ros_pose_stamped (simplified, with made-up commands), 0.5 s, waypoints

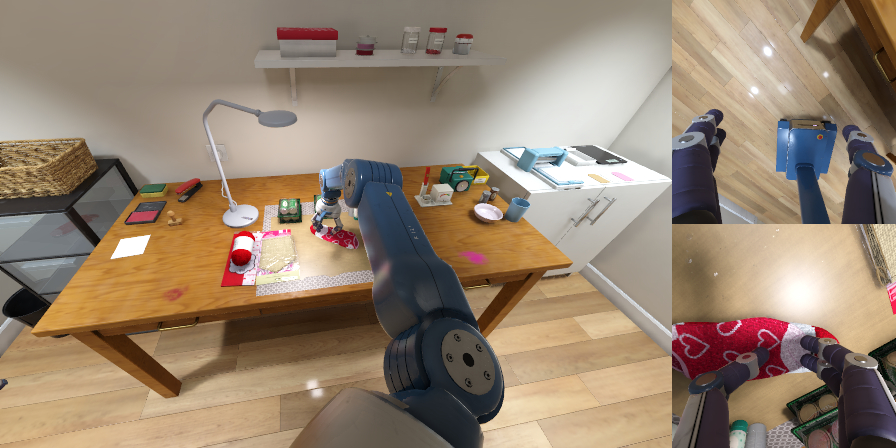R 566 -627 25, 12 -1 -99, 96 24 11, 34, tips 0 -25 145, 12 26 147, -12 26 147. L 658 225 197, 0 0 -100, 0 -100 0, 126, tips 0 75 145, 12 -74 147, -12 -74 147. Camera 126 -68 678, 43 -61 -66, -81 -59 2
right_pose: {position: {x: 0.5657, y: -0.6272, z: 0.0249}, orientation: {x: 0.616, y: 0.786, z: 0.033, w: 0.048}}
right_gripper: {position: 0.0339}
right_thumb: {thumb_x: 0.0000, thumb_y: -0.0251, thumb_z: 0.1448}
right_index: {index_x: 0.0115, index_y: 0.0260, index_z: 0.1469}
right_middle: {middle_x: -0.0115, middle_y: 0.0259, middle_z: 0.1469}
left_pose: {position: {x: 0.6585, y: 0.2253, z: 0.1973}, orientation: {x: -1.000, y: 0.000, z: 0.001, w: 0.000}}
left_gripper: {position: 0.1261}
left_thumb: {thumb_x: 0.0000, thumb_y: 0.0752, thumb_z: 0.1454}
left_index: {index_x: 0.0115, index_y: -0.0741, index_z: 0.1465}
left_middle: {middle_x: -0.0115, middle_y: -0.0741, middle_z: 0.1465}

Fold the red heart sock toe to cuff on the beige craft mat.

right_pose: {position: {x: 0.5637, y: -0.6281, z: 0.0230}, orientation: {x: 0.617, y: 0.784, z: 0.038, w: 0.052}}
right_gripper: {position: 0.0112}
right_thumb: {thumb_x: 0.0000, thumb_y: -0.0136, thumb_z: 0.1419}
right_index: {index_x: 0.0115, index_y: 0.0143, index_z: 0.1441}
right_middle: {middle_x: -0.0115, middle_y: 0.0149, middle_z: 0.1437}
left_pose: {position: {x: 0.6591, y: 0.2251, z: 0.1970}, orientation: {x: -1.000, y: 0.000, z: 0.001, w: 0.000}}
